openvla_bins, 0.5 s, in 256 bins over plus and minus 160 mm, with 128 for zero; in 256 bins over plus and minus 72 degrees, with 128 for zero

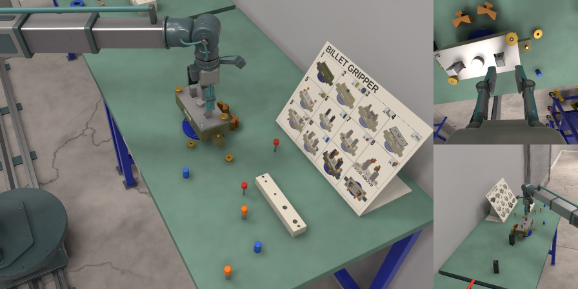R -25 -126 1303, 0 68 73, 28 70 -66, 34. Base. Camera 1027, 0 -69 -73

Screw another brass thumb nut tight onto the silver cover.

158 160 104 128 65 61 98 128 128 128
